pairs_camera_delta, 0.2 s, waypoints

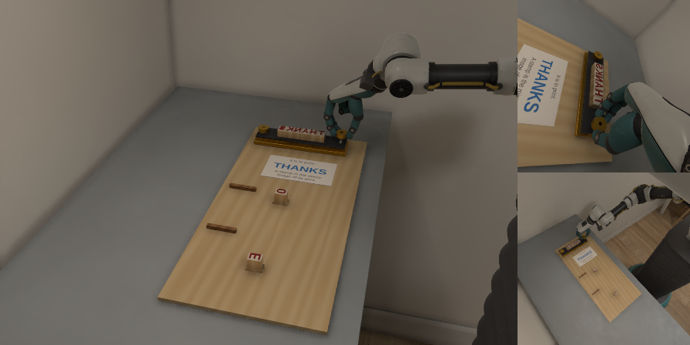R 186 -93 1273, -1 85 53, -80 -32 50, 18, tips 15 29 124, 24 62 125, 6 61 125, -10 43 56, -22 42 51. Base. Camera 654, 1 -85 -53

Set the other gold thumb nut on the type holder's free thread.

position x=+0 y=+4 z=+2 grip=-15 thumb thumb_x=+1 thumb_y=+9 thumb_z=-1 index index_x=-1 index_y=-6 index_z=-1 middle middle_x=+0 middle_y=-3 middle_z=-1 ring ring_x=+0 ring_y=+0 ring_z=+1 little little_x=+0 little_y=+0 little_z=+0 | base forward=+0 left=+0 turn_left=+0.0
